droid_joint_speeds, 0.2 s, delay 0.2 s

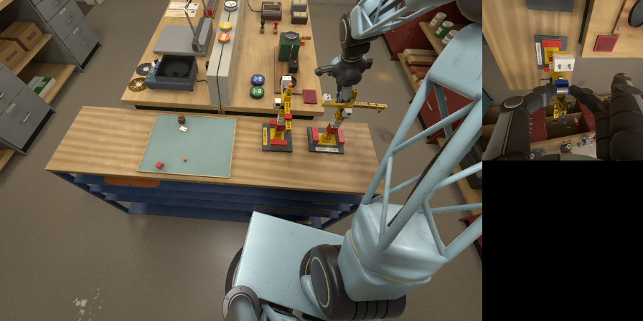R joints -18 18 -12 113 -16 39 8, 691 24 1142, 24 -21 -95, 96 22 19, 23, tips 0 -25 176, 30 101 174, 0 21 178, -30 95 176. Torso joints 564. Base. Camera 3 221 1697, 47 13 -87, 28 -96 0

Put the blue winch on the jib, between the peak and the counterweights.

[0.02, 0.15, 0.02, -0.15, 0.09, 0.20, 0.03, 0.95, 0.000, 0.000, 0.000, 0.000, 0.000, 0.000, 0.000, 0.000, 0.000, 0.000, 0.000, 0.000, 0.000, 0.000, 0.000, 0.00]
